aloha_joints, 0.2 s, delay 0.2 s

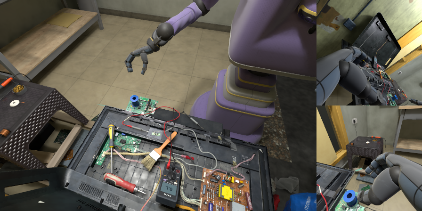R joints -29 21 36 116 6 -48 97, 319 -589 160, 65 2 -76, -1 -100 -3, 44, tips 17 10 106, 26 70 107, 7 70 107. L joints 10 51 -54 115 27 13 96, 356 89 220, -5 -100 -3, -100 5 8, 83, tips 17 11 104, 26 -92 107, 7 -92 107. Torso joints 276. Camera 809 -344 626, -57 -17 -81, -28 96 0
[0.174, 0.889, -0.938, 2.003, 0.467, 0.229, 1.668, 1.00, 0.017, 0.011, 0.104, 0.026, -0.092, 0.107, 0.007, -0.092, 0.107, -0.499, 0.361, 0.627, 2.027, 0.098, -0.841, 1.689, 0.54, 0.017, 0.010, 0.106, 0.026, 0.070, 0.107, 0.007, 0.070, 0.107, 0.276]

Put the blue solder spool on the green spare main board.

done
